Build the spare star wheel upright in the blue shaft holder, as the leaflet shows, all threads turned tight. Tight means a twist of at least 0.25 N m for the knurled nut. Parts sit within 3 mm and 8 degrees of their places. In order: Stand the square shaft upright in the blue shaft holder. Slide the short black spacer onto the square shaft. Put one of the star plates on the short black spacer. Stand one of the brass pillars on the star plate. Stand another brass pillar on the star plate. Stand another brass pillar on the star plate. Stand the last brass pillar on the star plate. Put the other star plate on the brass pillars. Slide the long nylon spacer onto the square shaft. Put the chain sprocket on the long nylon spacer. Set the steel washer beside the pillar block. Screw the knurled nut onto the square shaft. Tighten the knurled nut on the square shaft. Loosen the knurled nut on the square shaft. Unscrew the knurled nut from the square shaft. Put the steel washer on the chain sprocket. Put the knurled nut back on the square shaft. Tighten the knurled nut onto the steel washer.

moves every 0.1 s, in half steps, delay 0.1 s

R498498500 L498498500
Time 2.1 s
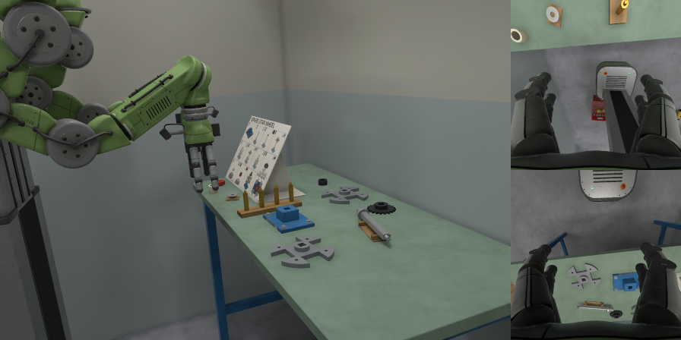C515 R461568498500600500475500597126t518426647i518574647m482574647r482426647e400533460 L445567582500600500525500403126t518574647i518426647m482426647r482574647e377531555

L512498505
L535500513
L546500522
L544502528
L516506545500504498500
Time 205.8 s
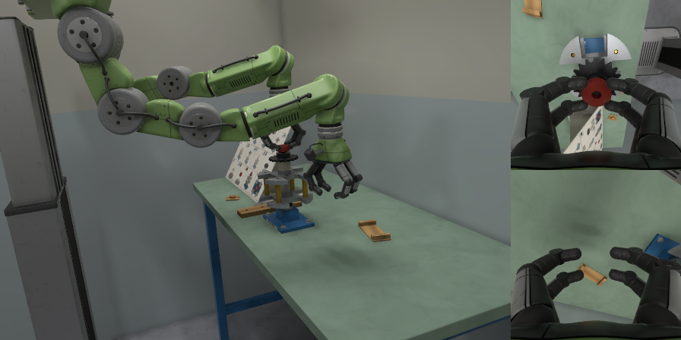C515 R541585496500600501430499572036t518474630i518526630m482527631r482474631e464532488 L515564552500600499408500462024t518521630i518481631m482481630r482521631e438509566

L494498502500386500500e500500502
L496498502500384500500e502500502
L496498502500384500500t500496498i500509495m500507496r500492496e500502500
L494498502500384500500t500499500i500503499m500503499r500497499
Re504496500 L494498502500392500500t500501500i500499500m500499500r500501500e502500500
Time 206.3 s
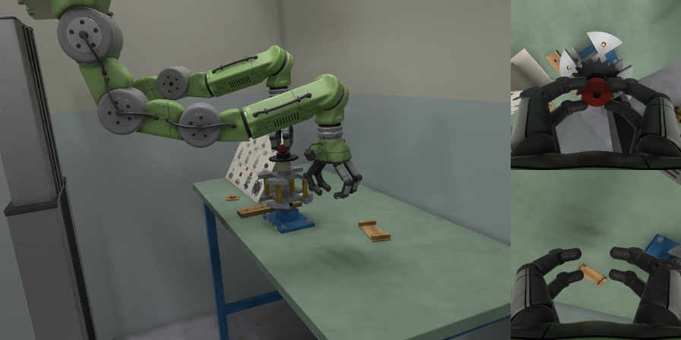C515 R541585496500600501430499572036t518474630i518526630m482527631r482474631e464532488 L515564552500600500502500400024t518521630i518481631m482481630r482521631e438509566

L496498502500434500500m500498500
L496498502500476500500t500502500i500497500m500497500r500502500
Lt500503500i500497500m500497500r500503500
Lt500503500i500497500m500497500r500504500
Lr500502500
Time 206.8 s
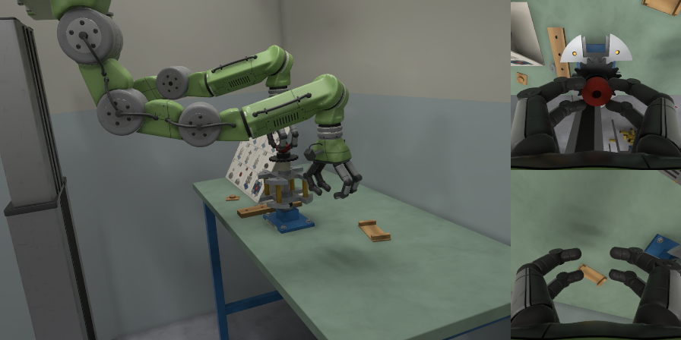C515 R541585496500600501430500572036t518474630i518526630m482527631r482474631e464532488 L514564552500600500532500405030t518524631i518478631m482478631r482523631e438509566

L498498502500508498500t500500499i500498500m500498500
L498498502500550498500t500499500
L496498500500594500500r500499499
L496500500500614500500
L498498502500618500500i500500499
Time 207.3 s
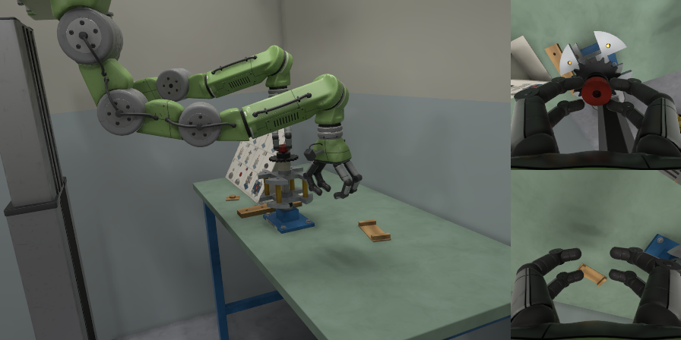C515 R541584496500600501430500572036t518474630i518526630m482527631r482474631e464532488 L515564552501600500473500404032t518524631i518476631m482476631r482524631e438512566

L498498502500616500500
L498498500500618500500
L496500500500618500500
L496498500500616500500
L496498502500616500500
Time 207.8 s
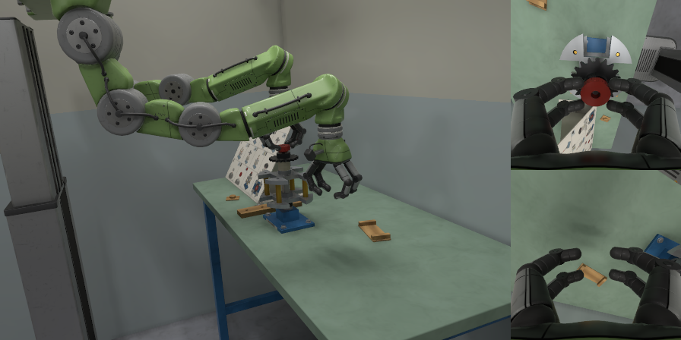C515 R541585496500600501430500572036t518474630i518526630m482527631r482474631e464532488 L515564552500600500402500481032t518524631i518476630m482476631r482524630e439516565

L496498502500618502500
L496500502500618502500
L498498500500618500500
L496498502500616500500
L496498502500618500500
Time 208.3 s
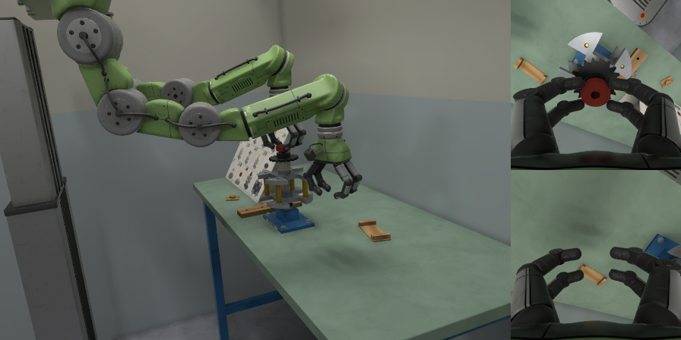C515 R541585496500600501430500572036t518474630i518526630m482527631r482474631e464532488 L514564552499600500440499580032t518524631i518476630m482476631r482524630e441519565

L496498502500618500500
L496498500500618500500
L496498502500616500500
L496498502500616500500
L496498502500616500500
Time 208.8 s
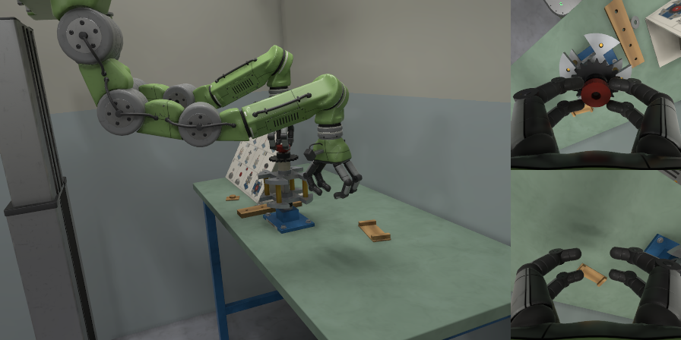C515 R541585496500600501430500572036t518474630i518526630m482527631r482474631e464532488 L514564552500600501546499589032t518524631i518476630m482476631r482524630e441524565

L496498502500616500500e504502500
Re504504500 L496498502500618500500e502494500
L496498502500618500500
L496500502500616500500e502504502
L498498502500616500500t500497500i500503500m500503500
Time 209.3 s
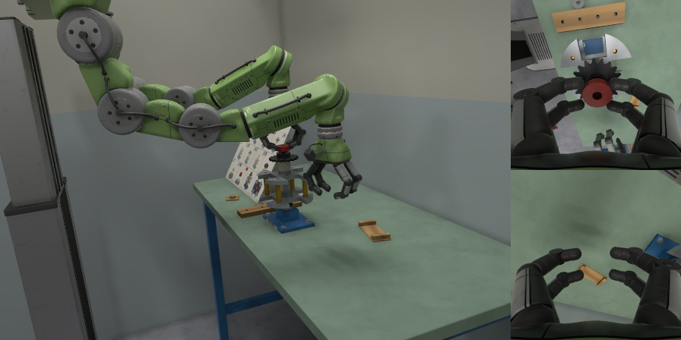C515 R541584496500600501430499572036t518474630i518526630m482527631r482474631e464532488 L514564552500600501600500498032t518524631i518476630m482476631r482524630e441524565

L498498502500616500500t500495500i500505500m500505500e504504502
L498498502498610500500m500505500
L496498502498568500500t500502500i500505500m500505500
L494498502500524498500t500503500i500505500m500500499
Li500505500m500499500
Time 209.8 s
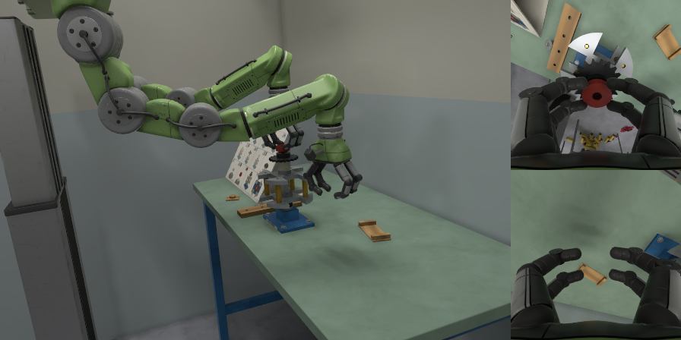C515 R541585496500600501430499572036t518474630i518526630m482527631r482474631e464532488 L515564552501600500572499430024t518523631i518482630m482481631r482524630e441526565

Lt500498499i500501499m500503499r500498499
Lt500495498i500505497m500507498r500494498
Lt500493497i500508495m500510496r500490496
Lt500495498i500507496m500507497r500492497
L496498500
L496498500500492500500
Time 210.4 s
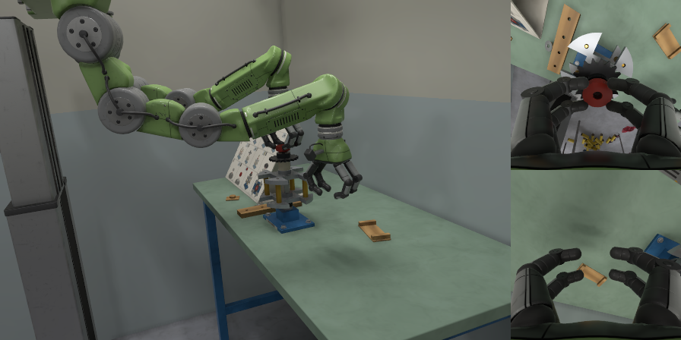C515 R541585496500600501430500572036t518474630i518526630m482527631r482474631e464532488 L515564552501600500572499431023t518522630i518483630m482481630r482523630e441526565

L496498500500450500500
L496498500500406500500t500495498i500508496m500509496r500492497
L496498500500386500500t500494498i500509496r500491497
L496498500500384500500t500494497i500510495m500510495r500490496
L496498500500382500500m500511495
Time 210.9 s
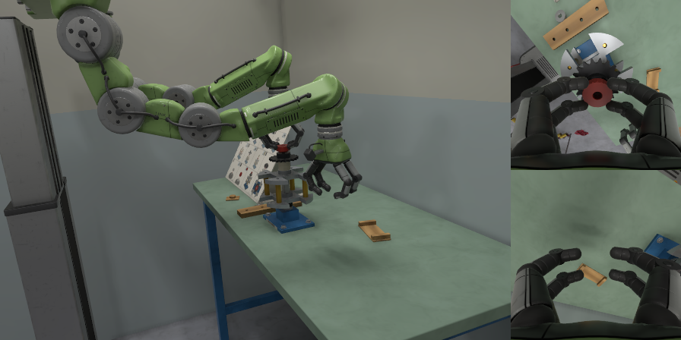C515 R541584496500600501430500572036t518474630i518526630m482527631r482474631e464532488 L514564552500600501600500493023t518522630i518483631m482481630r482523630e441523565

L498498502500382500500
L498498502500382500500
L498498502500382500500
L498498504500382500500
L498498504500382500500
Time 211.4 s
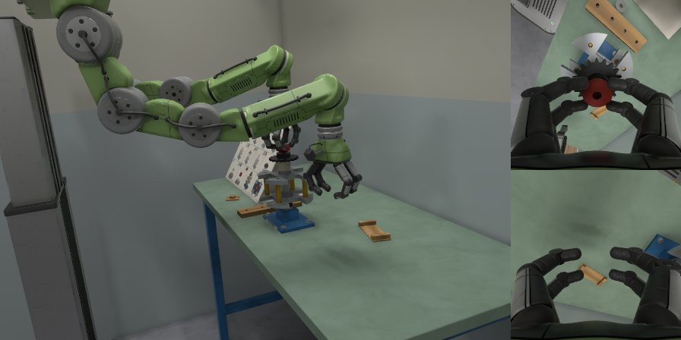C515 R541585495500600501430499572036t518474630i518526630m482527631r482474631e464532488 L514564551500600500540500592023t519522630i518483631m482481630r482523630e440516565

L498498504500382500500
L496498504500384500500e504484502
L496498504500384500500
L496498504500382500500
L496498506500382500500e504486502
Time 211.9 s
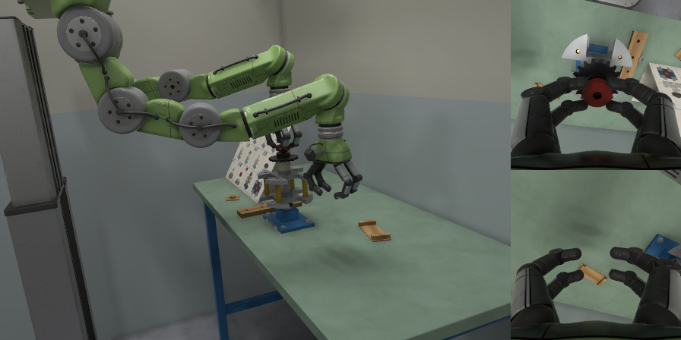C515 R541585496500600501430499572036t518474630i518526630m482527631r482474631e464532488 L515564551499600500435500576023t519522630i518483631m482481630r482523630e439510565

L496498506500382500500
L496498504500384500500e502496502
L494498503500384500500e504500502
L494498503500382502500e502502502
L494498503500382500500e502502500
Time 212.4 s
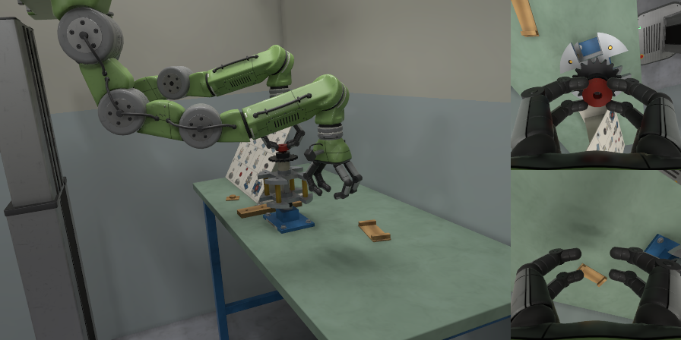C515 R541585496500600501430499572036t518474630i518526630m482527631r482474631e464532488 L515564552500600499403499475023t519522630i518483630m482481630r482523630e439509566

L494498503500382500500e500500502
L494498502500384500500e502502500
L494498502500384500500e502502500
L494498502500384500500t500495498i500507497m500509496r500492497e500502500
L494498502500384500500t500498499i500503499m500503499r500497499
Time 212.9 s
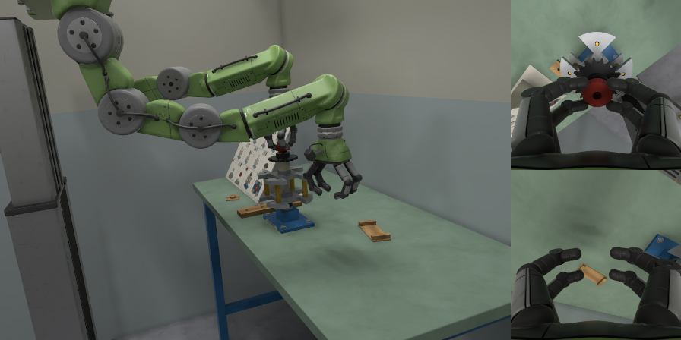C515 R541584496500600501430500572036t518474630i518526630m482527631r482474631e464532488 L515564552501600500479500402023t519522630i518483630m482481630r482523630e438510566

L496498500500390500500t500501500i500499500m500499500r500501500e502490500
L496498500500430500500t500502500
Lt500503500i500498500m500498500r500502500
Lt500503500i500497500m500497500r500503500
Lt500501500
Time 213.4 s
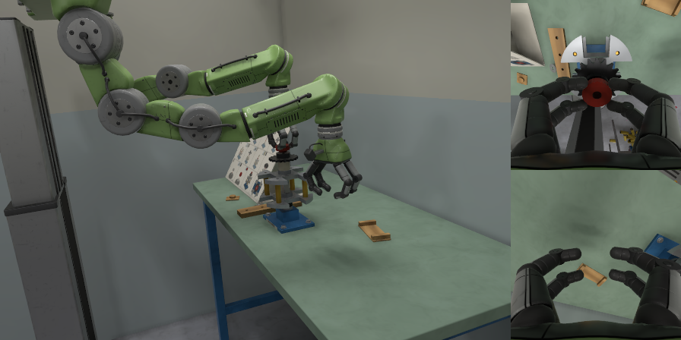C515 R541584496500600501430500572036t518474630i518526630m482527631r482474631e464532488 L515563552501600500532500405027t519524630i518481631m482480631r482525631e438508566

L496498502500508500500r500501500
L496498502500550500500r500498500
L498498502500594500500
L498500502500614500500
L498500502498616500500i500499500m500499500
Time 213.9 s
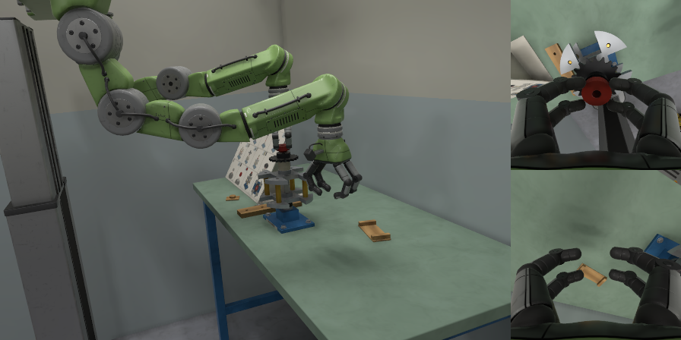C515 R541584496500600501430500572036t518474630i518526630m482527631r482474631e464532488 L515564552500600500474500404030t519525630i518479631m482477631r482524631e438510566

L496498502498618500500
L496498500500618500500
L496500500500618500500i500498500m500499500
L498498500500618500500
L498498502500618500500
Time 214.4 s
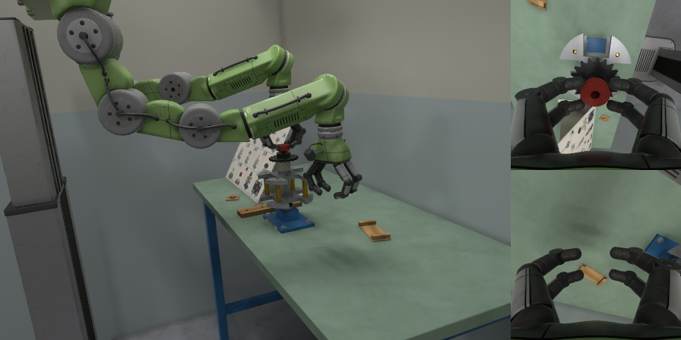C515 R541584496500600501430500572036t518474630i518526630m482527631r482474631e464532488 L515564552499600500402499482032t519525630i518477631m482476631r482524631e440515565

L496498502498616500500
L496498502498616500500
L496498502500616500500
L496498500500618500500
L496500500500618500500
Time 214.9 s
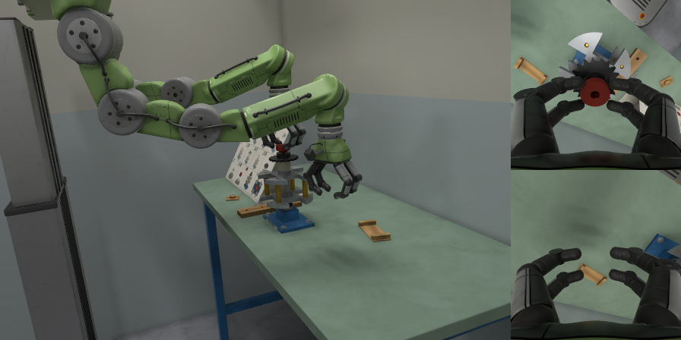C515 R541584496500600501430500572036t518474630i518526630m482527631r482474631e464532488 L514563552499600500440500580032t519524630i518476631m482476631r482524631e441518565

L496500502500618500500
L496498502500616500500
L496496502500616498500
L496498502500618500500
L496500502500616500500
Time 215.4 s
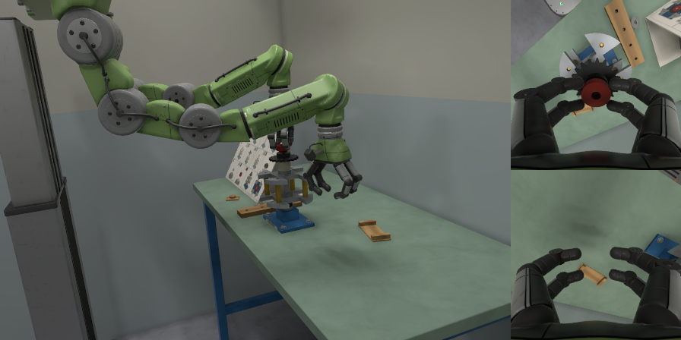C515 R541585496500600501430500572036t518474630i518526630m482527631r482474631e464532488 L514563552500600501535499594032t519524630i518476631m482476631r482524631e441522565

L496498502500616500500e504504500
L496498502500618500500
L496498502500616500500e502500502
L496498502500616500500
Re504500500 L498498502500618498500t500497501i500503500m500503500e502502502
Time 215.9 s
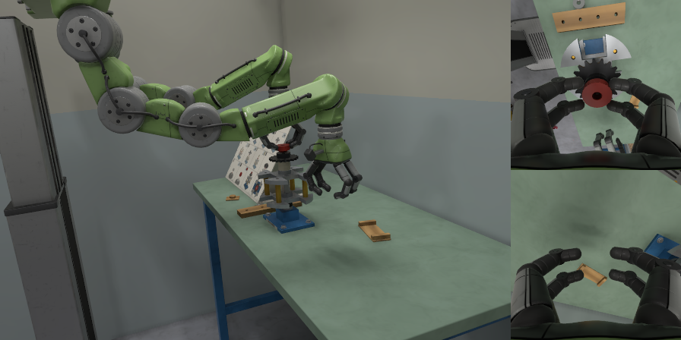C515 R541584496500600501430500572036t518474630i518526630m482527631r482474631e464532488 L514563552500600501600500499032t519524630i518476631m482476631r482524631e441524565

L498498502498618500500t500494501i500505500m500505500
L496498502500610500500t500495500i500505500m500505500
L496498502500566498500t500501500i500505500m500505500
L496498500500524500500i500505500m500500499
L496498500i500505500
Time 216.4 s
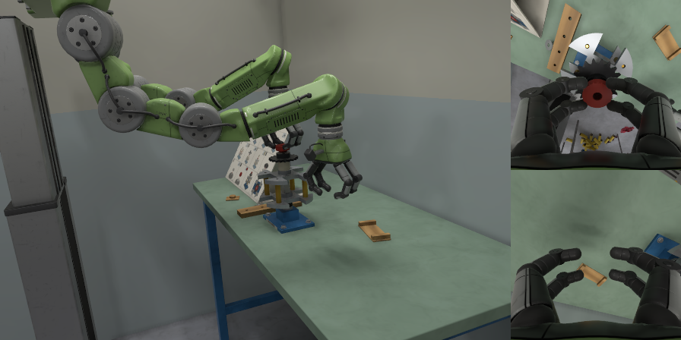C515 R541585496500600501430500572036t518474630i518526630m482527631r482474631e464532488 L515564552501600500572499431023t519521631i518482631m482481631r482524631e441526565

Lt500499499i500502499m500502499r500498499
Lt500496498i500505497m500507498r500494498
Lt500493497i500508495m500510496r500491496
Li500509495m500510496r500490496
Lt500493497i500511494m500511495r500490496
L496498502500490500500
L496498500500450500500
L496498500500406498500t500495497i500509495m500509496r500491497
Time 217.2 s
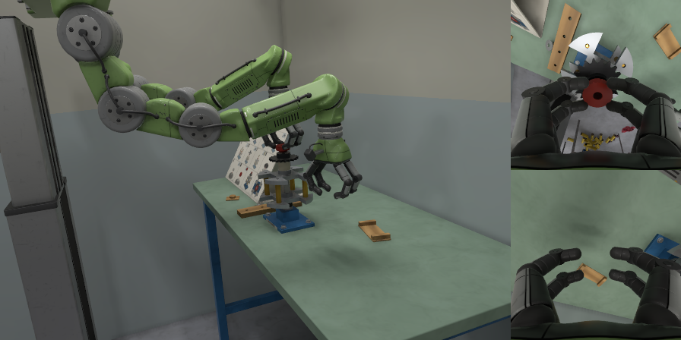C515 R541585496500600501430500572036t518474630i518526630m482527631r482474631e464532488 L514564552500600500574500433022t519521631i518483631m482481630r482523630e442525565

L496498500500386498500t500494497i500510494m500511495r500490496
L496498500500384500500
L496498502500382500500
L498498502500384500500
Re504500500 L498498502500382500500e502484500
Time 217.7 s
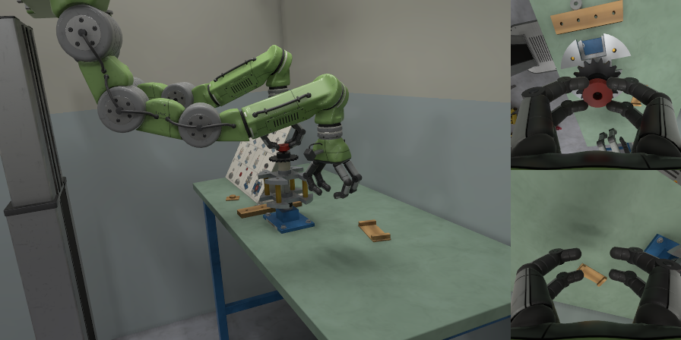C515 R541584496500600501430499572036t518474630i518526630m482527631r482474631e464532488 L514564552500600501593500537022t519521630i518483631m482481630r482523630e440520565

L498498502500382500500
L498498502500384500500
L498498504500382500500
L498498504500382500500
L498498504500382502500
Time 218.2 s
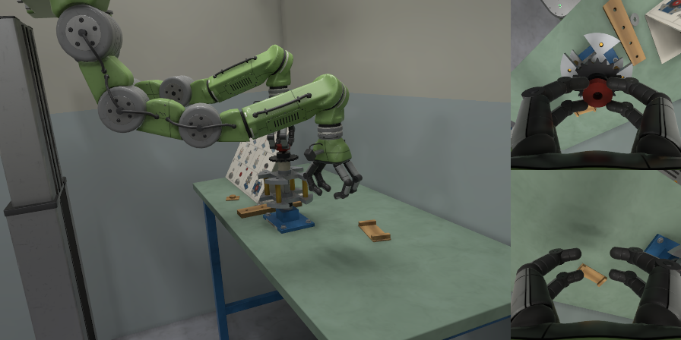C515 R541585495500600501430499572036t518474630i518526630m482527631r482474631e464532488 L514563551500600500507500600022t519521630i518483631m482481630r482523630e439515565

L496498504500382502500
L496498504500384500500e502484502
L496498506500384500500
L496498504500382500500e504490502
L494498503500382500500
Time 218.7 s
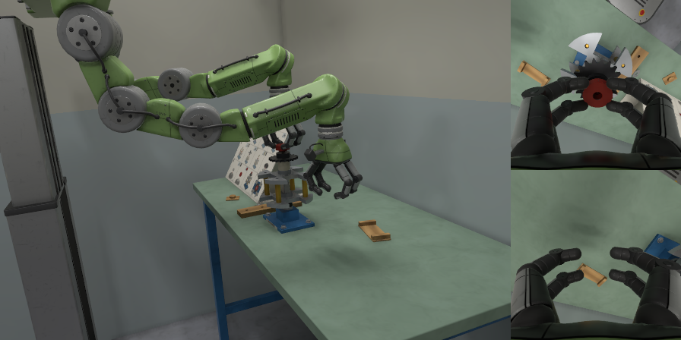C515 R541585496500600501430499572036t518474630i518526630m482527631r482474631e464532488 L515563552499600499414500551022t519521630i518483631m482481630r482523630e439510565

L494498503500382500500e502498502
L496498504500382500500e504504502
L496498502498384500500e504502502
L494498502498384500500e500500502
L494498502500382500500e502498500
